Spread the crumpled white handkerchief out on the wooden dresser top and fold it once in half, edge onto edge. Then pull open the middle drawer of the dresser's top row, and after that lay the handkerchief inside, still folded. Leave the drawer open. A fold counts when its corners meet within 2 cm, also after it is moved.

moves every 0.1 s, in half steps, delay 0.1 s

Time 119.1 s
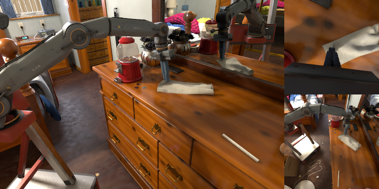C530 R532618496514598488571481432002e429539455

hold
R500498500500500500526
hold
hold
hold
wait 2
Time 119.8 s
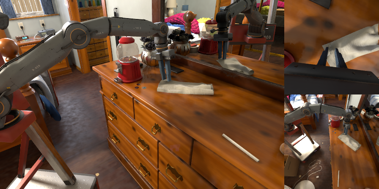C530 R532618496514598488571481432028e429540455

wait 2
R498500499506502502500
R498500499512506503500
R499502497516508504500
R496504499516506504500
R498502499516506504500
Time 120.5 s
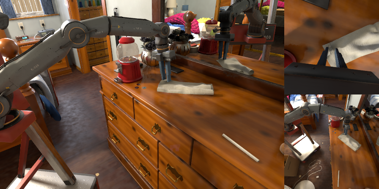C530 R531619495511599496568490427028e429537451

R496500500516506504500
R498502499516506504500
R497502501514506503500
R497500501514508503500
R496500505514508503500
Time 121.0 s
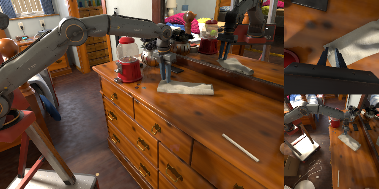C530 R531620496508599509564502423028e429534447

R492500510510504502500
R486504518
R482502525502500501500
R483502528
R483500526
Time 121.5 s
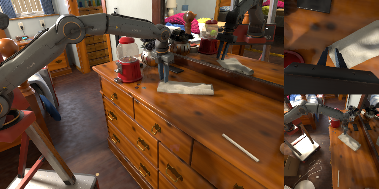C530 R527620501507599514562506422028e427532447

R483498528
R482496529
R485492528
R488476519
R491458512
